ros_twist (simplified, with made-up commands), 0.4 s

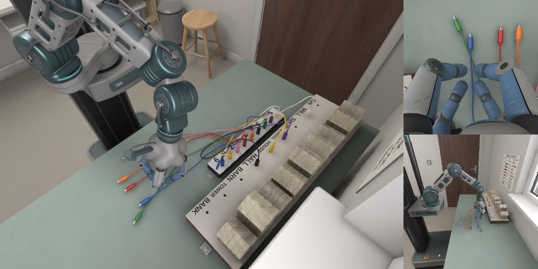R 536 -148 815, -6 -34 -94, -57 78 -25, 23, tips 0 -21 157, 21 0 158, 0 21 158, -21 0 157. Camera 841 -270 1404, -43 41 -80, 74 68 -5

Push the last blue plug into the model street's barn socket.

twist: {linear: {x: -0.023, y: -0.111, z: -0.039}, angular: {x: 0.02, y: 0.00, z: 0.02}}
gripper: {position: 0.023}
thumb: {thumb_x: 0.000, thumb_y: 0.000, thumb_z: 0.000}
index: {index_x: 0.000, index_y: 0.000, index_z: 0.000}
middle: {middle_x: 0.000, middle_y: 0.000, middle_z: 0.000}
ring: {ring_x: 0.000, ring_y: 0.000, ring_z: 0.000}
